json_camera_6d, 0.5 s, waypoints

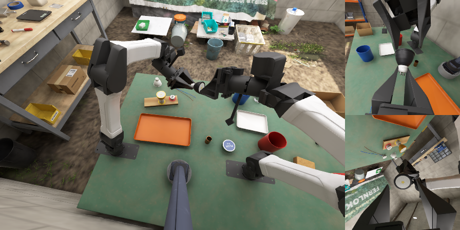R 137 -93 533, -70 -30 65, -71 28 -64, 68. L 84 -125 576, 75 65 8, -60 73 -31, 20. Camera 1430, 0 -52 -85
{"right": {"position": [0.137, -0.093, 0.533], "rotation": [-0.017, 0.912, 0.410, -0.714, 0.276, -0.644], "gripper": 0.068}, "left": {"position": [0.084, -0.125, 0.576], "rotation": [0.262, -0.189, -0.946, -0.603, 0.733, -0.313], "gripper": 0.020}}

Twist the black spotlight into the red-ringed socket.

{"right": {"position": [0.112, -0.106, 0.556], "rotation": [-0.012, 0.908, 0.418, -0.705, 0.289, -0.648], "gripper": 0.066}, "left": {"position": [0.084, -0.125, 0.576], "rotation": [0.262, -0.189, -0.946, -0.603, 0.733, -0.313], "gripper": 0.016}}
